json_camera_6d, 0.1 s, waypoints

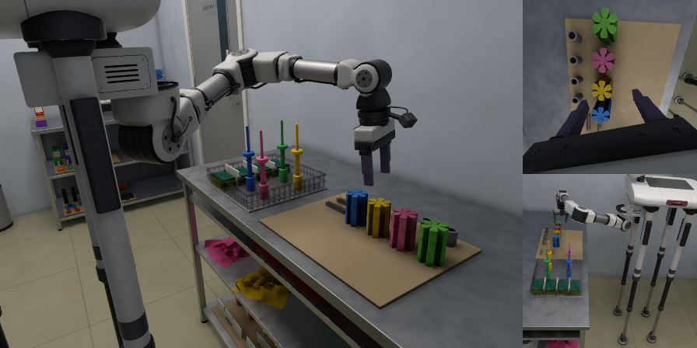R 271 0 830, 15 94 31, -66 33 -67, 78. Base. Camera 471, -5 -94 -33
{"arm": {"position": [0.271, 0.000, 0.830], "rotation": [0.735, 0.103, -0.670, -0.661, 0.332, -0.674], "gripper": 0.078}, "base": [0.000, 0.000, 0.000]}

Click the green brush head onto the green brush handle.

{"arm": {"position": [0.311, 0.027, 0.793], "rotation": [0.653, 0.167, -0.739, -0.749, 0.292, -0.595], "gripper": 0.078}, "base": [0.000, 0.000, 0.000]}
